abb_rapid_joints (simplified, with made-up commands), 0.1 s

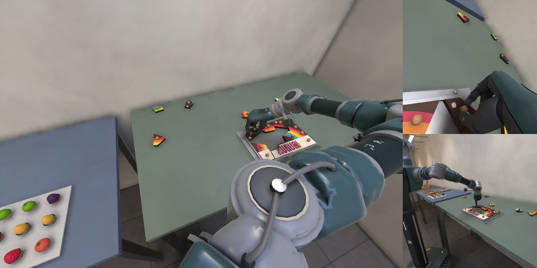R joints 84 127 -112 88 141 -49 -85, 181 -605 42, 5 2 -100, 95 30 5, 6, tips 16 31 124, 16 59 126, 6 45 64, -10 42 57, -22 41 52. Torso joints 715. Base. Head -55 49. Camera 94 -71 584, 38 -54 -75, -82 -57 0
MoveAbsJ [84.3,126.6,-112.5,88.0,140.6,-49.4,-84.6], v10, fine, tool0;
g_MoveTo 6.4;
Set_thumb [16.0,30.5,124.2];
Set_index [15.9,59.0,125.6];
Set_middle [6.4,44.9,64.4];
Set_ring [-10.1,41.9,57.2];
Set_little [-21.5,40.9,52.1];
Set_torso [715.3];
Set_base [0.0,0.0,0.0];
Set_head [-55.0,48.7];

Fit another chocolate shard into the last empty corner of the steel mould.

MoveAbsJ [82.5,126.3,-109.4,89.0,140.1,-49.4,-81.6], v150, fine, tool0;
g_MoveTo 12.5;
Set_thumb [15.5,26.0,124.3];
Set_index [14.9,65.5,125.7];
Set_middle [6.4,44.4,67.4];
Set_ring [-10.1,42.0,58.0];
Set_little [-21.3,40.4,53.1];
Set_base [0.0,-0.1,0.0];
